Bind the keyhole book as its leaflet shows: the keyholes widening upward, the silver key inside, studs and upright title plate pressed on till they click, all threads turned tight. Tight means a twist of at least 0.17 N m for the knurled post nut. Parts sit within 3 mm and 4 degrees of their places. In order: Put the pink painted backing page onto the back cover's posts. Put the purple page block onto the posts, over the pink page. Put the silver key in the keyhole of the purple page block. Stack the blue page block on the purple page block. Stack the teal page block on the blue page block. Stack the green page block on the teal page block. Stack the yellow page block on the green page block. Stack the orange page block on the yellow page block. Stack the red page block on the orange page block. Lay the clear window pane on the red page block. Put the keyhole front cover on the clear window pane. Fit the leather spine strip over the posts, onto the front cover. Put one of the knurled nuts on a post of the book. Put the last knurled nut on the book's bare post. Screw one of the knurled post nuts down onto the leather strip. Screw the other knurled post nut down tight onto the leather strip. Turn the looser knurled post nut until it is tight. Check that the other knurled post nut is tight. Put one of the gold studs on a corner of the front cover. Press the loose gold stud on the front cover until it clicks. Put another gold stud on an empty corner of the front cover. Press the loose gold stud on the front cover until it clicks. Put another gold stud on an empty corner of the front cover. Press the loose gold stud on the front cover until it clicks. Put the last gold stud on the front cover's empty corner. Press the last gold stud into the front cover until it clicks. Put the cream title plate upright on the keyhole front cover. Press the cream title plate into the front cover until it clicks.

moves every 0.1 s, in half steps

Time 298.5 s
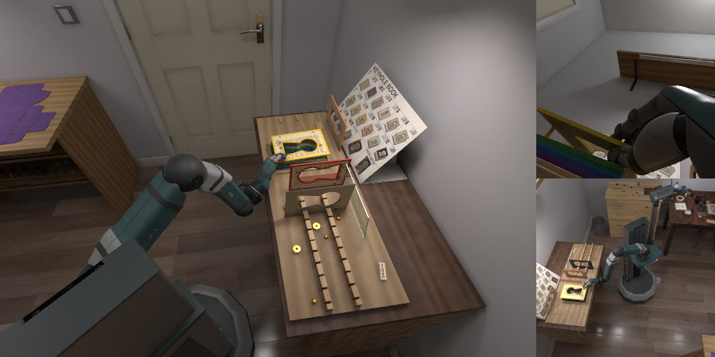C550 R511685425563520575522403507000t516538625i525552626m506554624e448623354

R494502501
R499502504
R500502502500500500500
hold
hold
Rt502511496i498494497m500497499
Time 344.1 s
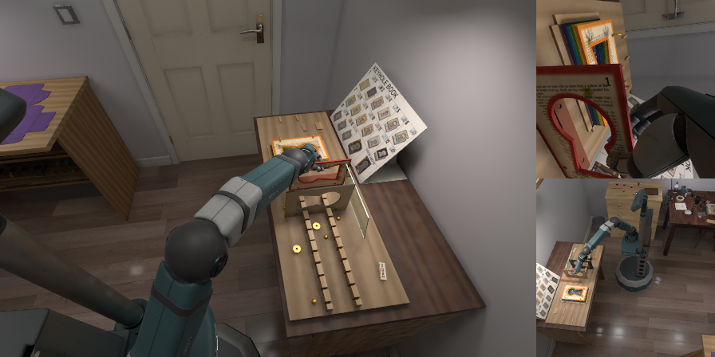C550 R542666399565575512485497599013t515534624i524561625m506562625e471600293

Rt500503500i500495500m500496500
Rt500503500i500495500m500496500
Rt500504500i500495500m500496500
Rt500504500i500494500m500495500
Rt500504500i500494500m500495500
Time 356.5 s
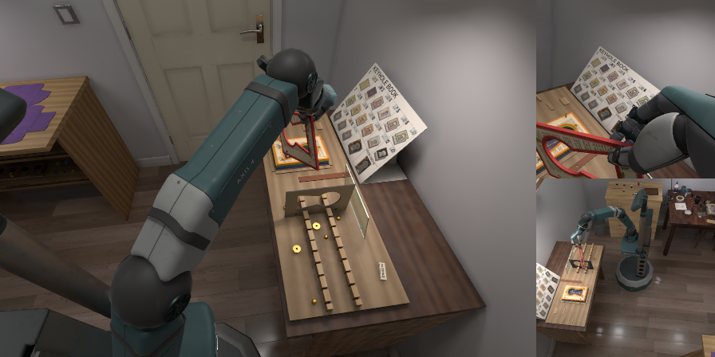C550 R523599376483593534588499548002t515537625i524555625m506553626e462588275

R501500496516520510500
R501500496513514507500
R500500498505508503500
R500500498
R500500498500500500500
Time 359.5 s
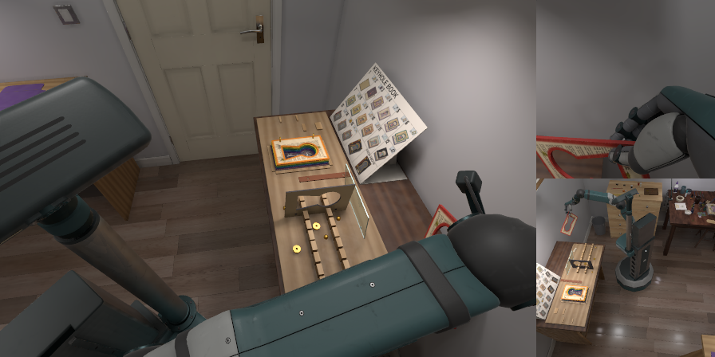C550 R584599286512589544596500473000t515539625i524554625m507553625e469586246

B500500451
R500500502 B500500461
B500500472
B500500483
R498498501
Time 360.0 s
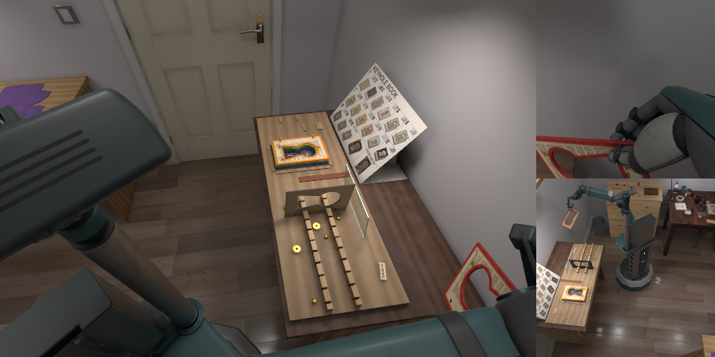C550 R587599268517589542593500463000t515539625i524554625m507553625e468586241

B494500500
B485500501
R497498503 B475500501
B466500501
B457500502
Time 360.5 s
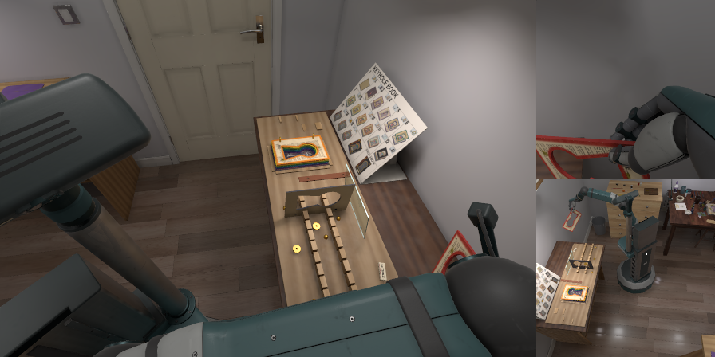C550 R578599277517589542593500463000t515539625i524554625m507553625e461586247

B450500502
B443500502
B439500501
B434500501
B431500502
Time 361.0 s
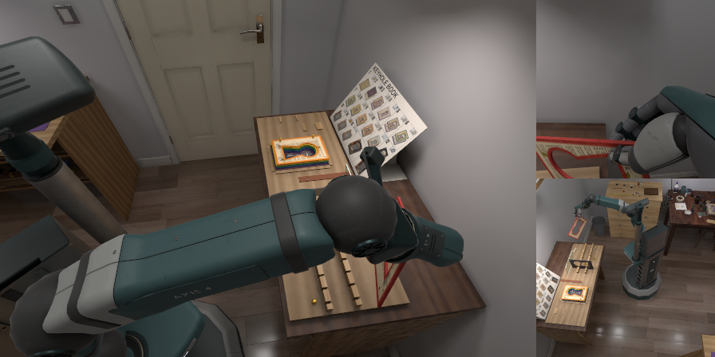C550 R554599299517589543593500464000t515539625i524554625m507553625e438586268

B429500502
B430500502
B431500501
B433500501
B437500502
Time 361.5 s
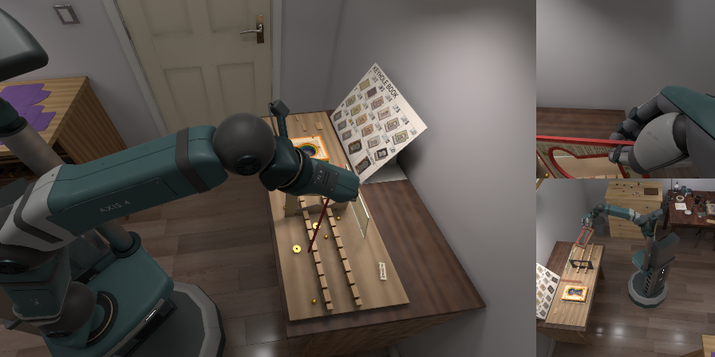C550 R526599324517589543593500464000t515539625i524554625m507553625e410586292

B443500502
B449500501
B456500501
B464500501
B474500501
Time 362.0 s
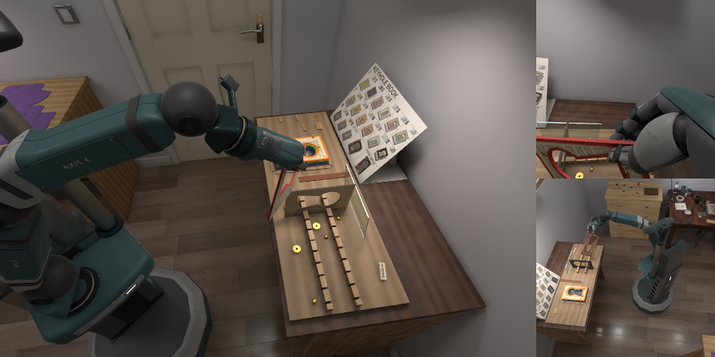C550 R508599341517589543593500464000t515539625i524554625m507553625e391586310

B483500500
hold
hold
hold
hold
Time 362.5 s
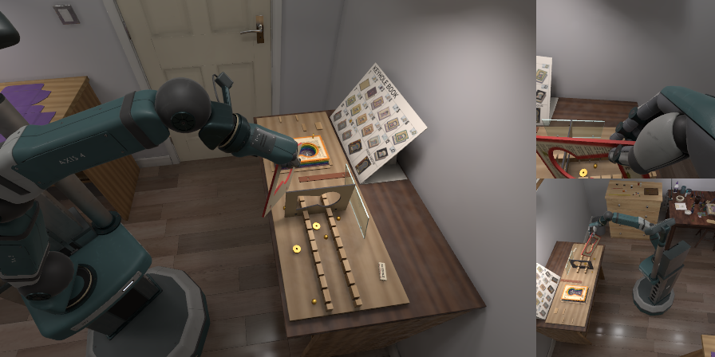C550 R506599342516589543593500464000t515539625i524554625m507553625e388586312

hold
R504506507506504501500
R508516518514510503500
R513526532519516505500
R515530541525520506500
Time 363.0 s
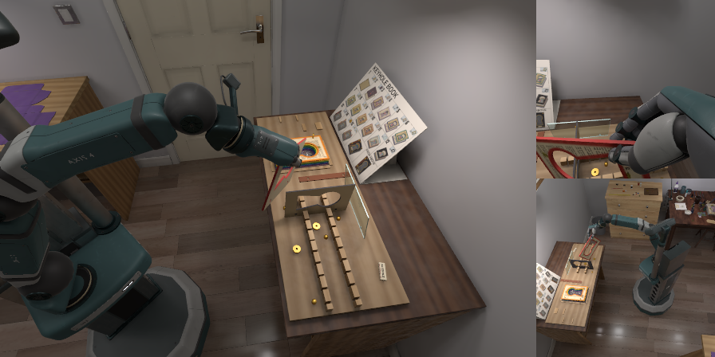C550 R508603347518584550590507457000t515539625i524554625m507553625e388586313

R518534545527522506500
R517536549529522507500
R515536551529522509500
R515536551529522509500
R514536553529522509500
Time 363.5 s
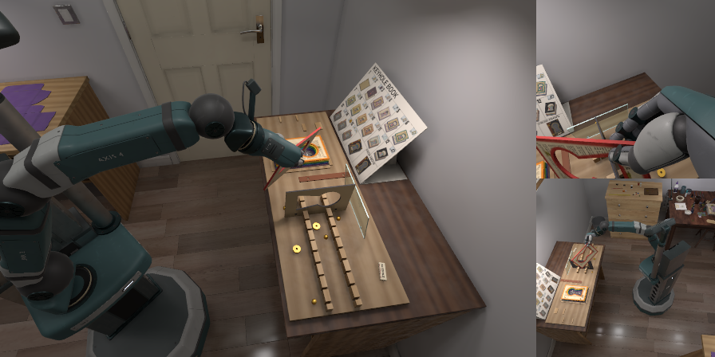C550 R513612361524571566578526443000t515539625i524554625m507553625e392588316

R512536554529524509500
R509536556530524511500
R509536556528522511500
R509536556528522511500
R509538558528522511500
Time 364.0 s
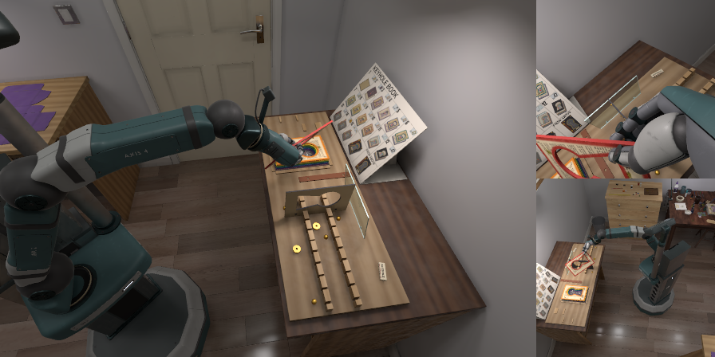C550 R516621376533554577561550438000t515539625i524554625m507553625e396591321

R507538559528522513500
R505536559528522513500
R504536561528522513500
R502536562528522513500
R501538564527522515500
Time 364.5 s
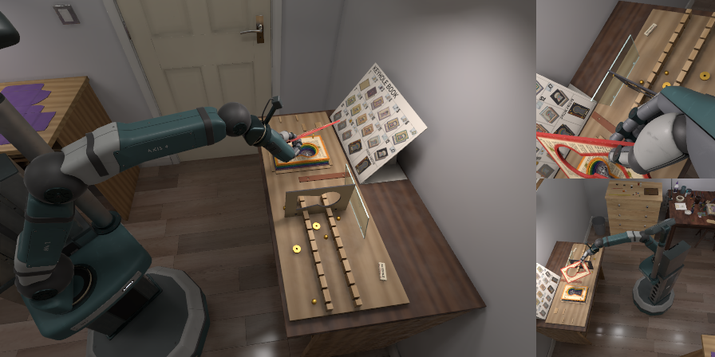C550 R518631392544539580541571443000t515539625i524554625m507553625e400595327

R499536564527522515500
R499536564525522514500
R497538565525522516500
R496538567525524516500
R496536567525524516500
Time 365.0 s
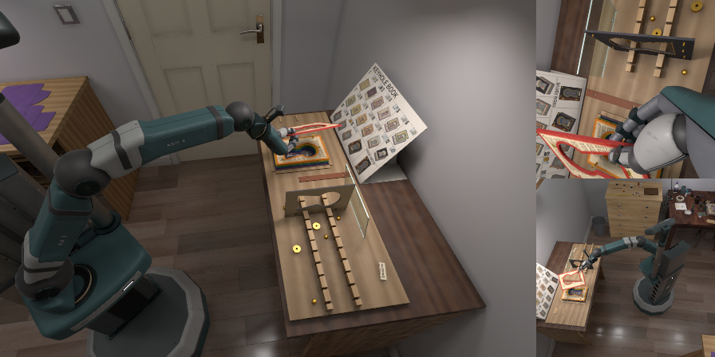C550 R518640409556529577518587455000t515539625i524554625m507553625e405601336

R494534568525522516500
R493536566523522516500
R492542558519520515500
R491546545516516512500
R494546525509508506500
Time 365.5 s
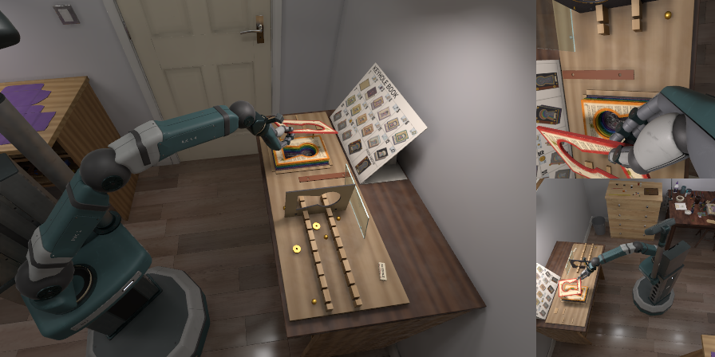C550 R517651424566524571499595469000t515539625i524554625m507553625e409609345

R496542509504502501500
R498526501
hold
hold
hold
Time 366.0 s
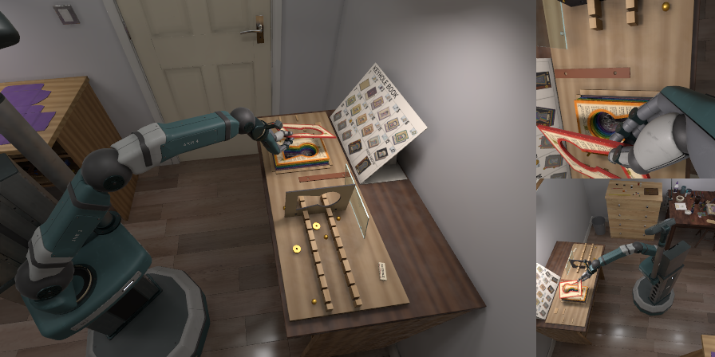C550 R517656424566523571499595470000t515538625i524554625m507553625e409610345

R498518500
R497536497502500499500
R497548497
R499548498
R500550500
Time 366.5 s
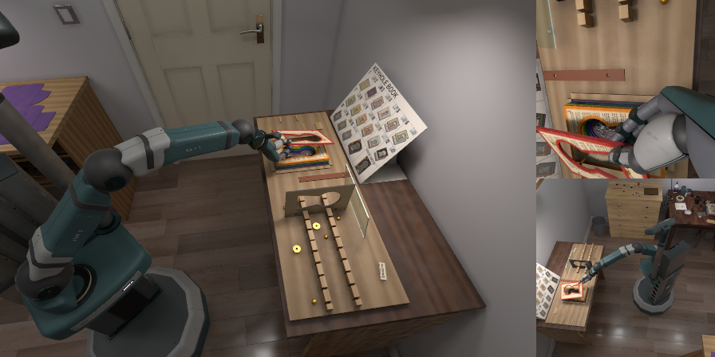C550 R517666424567522571499596471000t515539625i524554625m507553625e410610346

R500550500
R498546500
R498540500
R500524500
hold
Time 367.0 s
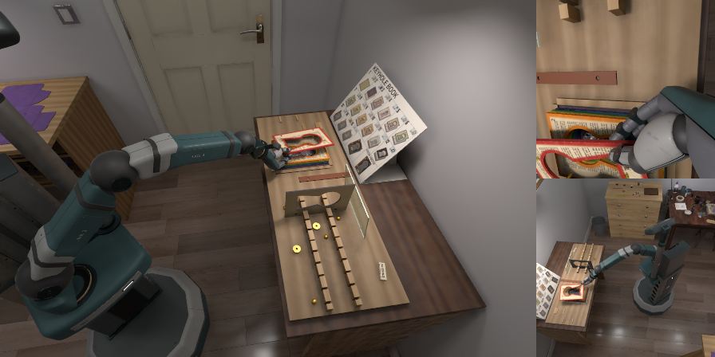C550 R517676424567522571499596471000t515539625i524554625m507553625e411613347

hold
hold
R493500496
R489500495
R490500498
R496504499
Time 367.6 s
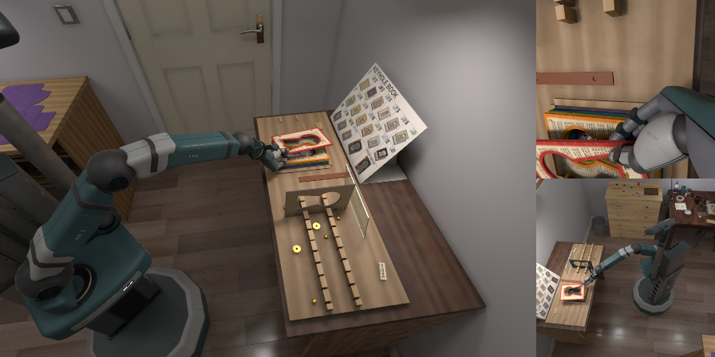C550 R515676424567522571499596471000t515539625i524554625m507553625e410612347

R500510500
R500510498
R500506498
hold
hold
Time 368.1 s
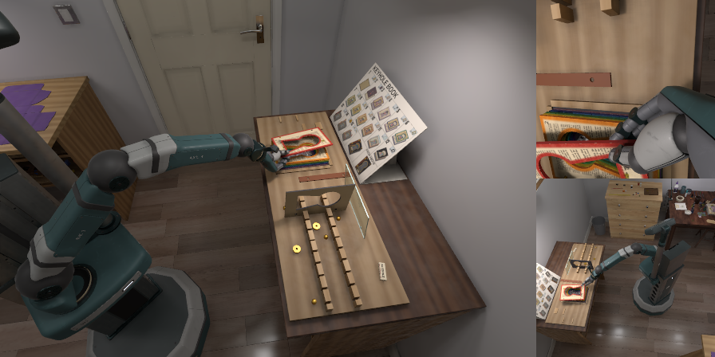C550 R515678423567522571499596471000t515539625i524554625m507553626e411612347

R492500500
R486500499
R482500498498498500500
R484500496i498493497m498488494
R488500497
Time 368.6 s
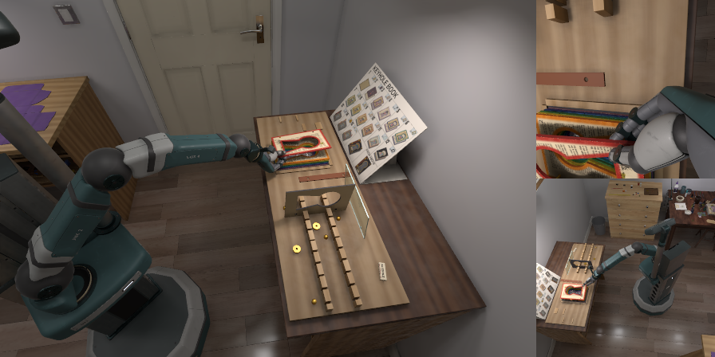C550 R512678423566522572500596471000t515539625i524554625m508554626e409610346

R490498500500500500500
R492498500
R494500501
hold
R500498500
hold
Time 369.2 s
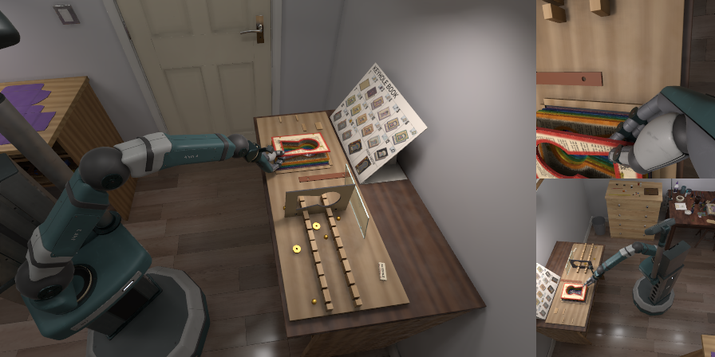C550 R511678423566522572499596471000t515539625i523554625m508553626e408609346

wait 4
R498500501
hold
hold
Rt501515495i499494498m498491495
Rt500505498i500498499m499497498
Rt500499500i500501500m500501500
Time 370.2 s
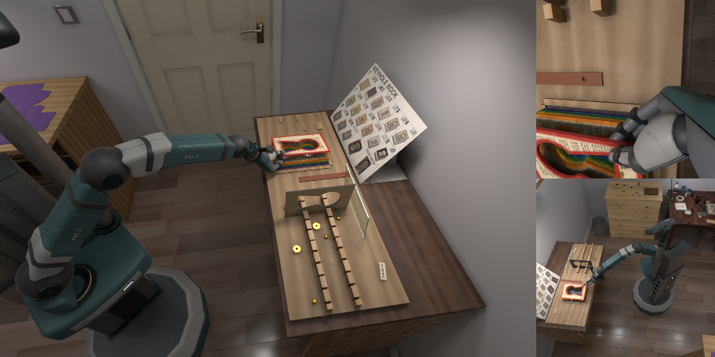C550 R511678423566522572499596471001t515538625i524555625m507554626e408609346

Rt500497500i500503500m501503500
R498498500500500500500t500496500i500505500m501505500
Rt500492499i500509500m500511499
Rt500494499i500507500m499508499
Rt500496500m499504499
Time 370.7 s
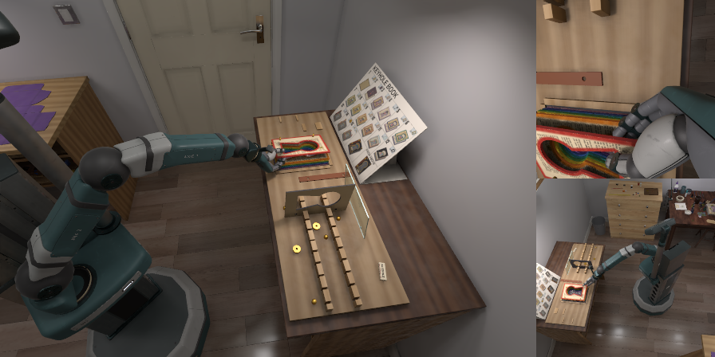C550 R511678423566522572499596471019t515531624i524564625m507564625e408609346

Rt500499500m499500500
R500502502497500505500
R501502504491500510500i500499500
R503500505488500518500
R505500505485500521500
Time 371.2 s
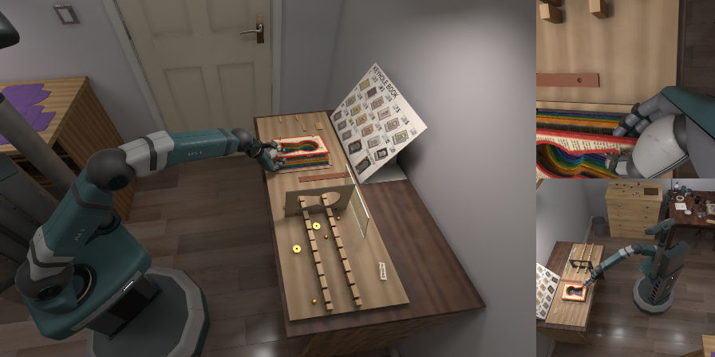C550 R511679424563534570490593464019t515530624i524564625m507563625e410612347

R506500508482500523500m499500500
R506500508482500523500
R504500507485500521500
R501500502488500518500
R494500492491500510500m501500500
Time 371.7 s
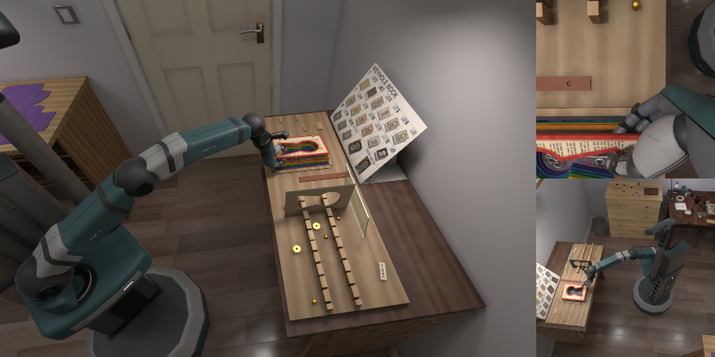C550 R512680425555554564474583451019t515530624i524564625m506563625e417626353

R486498482
R479496476
R477496474
R479496476500502502500
R481496477
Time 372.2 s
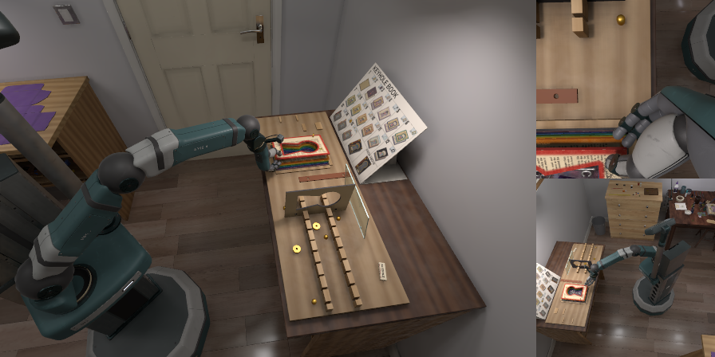C550 R507679419555555563473583451019t515530624i524564625m507564625e413617349

hold
R495500495
hold
hold
R502476500t500499500i500501500m500501500
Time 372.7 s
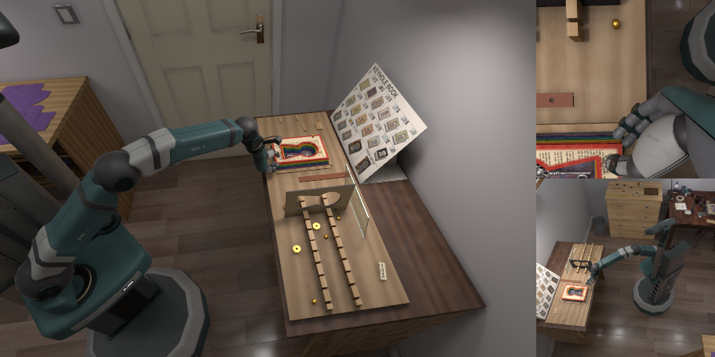C550 R506678417555555563473583451019t515530624i524564625m507564625e412614348

R502458499498498500500
R502458484497488493500
R500470467495478488500
R498478456493470486500
R497484454492468484500
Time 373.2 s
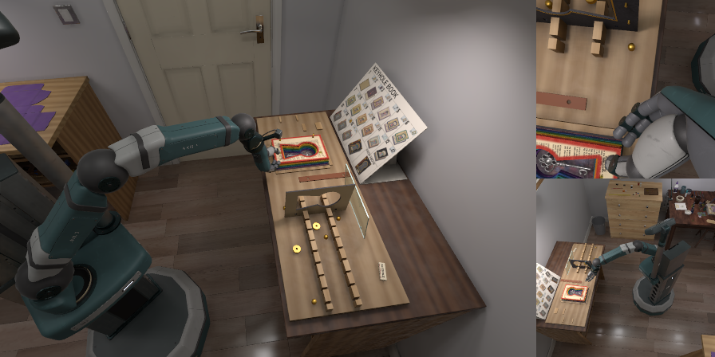C550 R505670411548554570489582444020t515529624i524564625m507565625e409608343

R497488452490468483500
R495488452490468483500
R495486452488468483500
R495486452488468483500
R495486452488470483500
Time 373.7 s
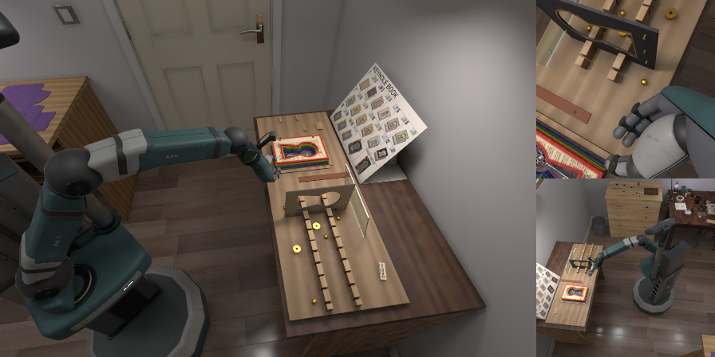C550 R504666399534554576520575437021t515529624i524564625m507565625e403599334

R495486453486470482500
R494486455486470482500
R494488455483470484500
R492488457483470484500
R492486457484470482500
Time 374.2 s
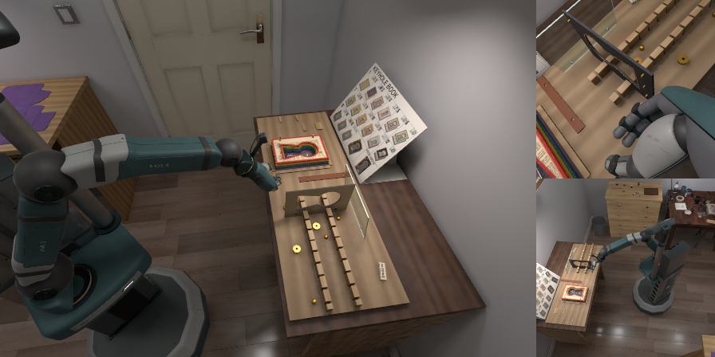C550 R501663387522561576549561438021t515529624i524564625m507565625e397593327

R489486458484470482500
R489486458481472483500
R489486458481472483500
R489486460481472483500
R488486462479472483500
